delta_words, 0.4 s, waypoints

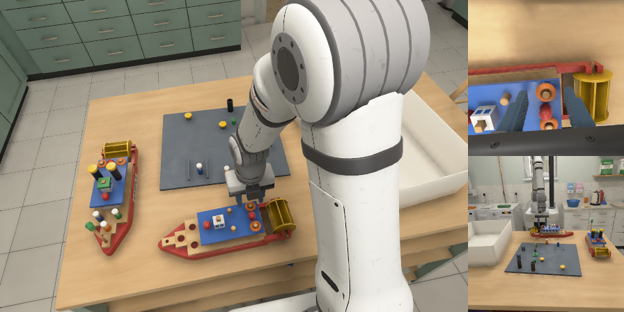R 11 688 381, 0 100 0, 98 0 20, 46. Base. Camera 796, -4 79 61, 100 5 0

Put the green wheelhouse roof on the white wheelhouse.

R left 14 up 37 away 163 tipnear 5 ccw 4 tipright 1 open 2 B500500500
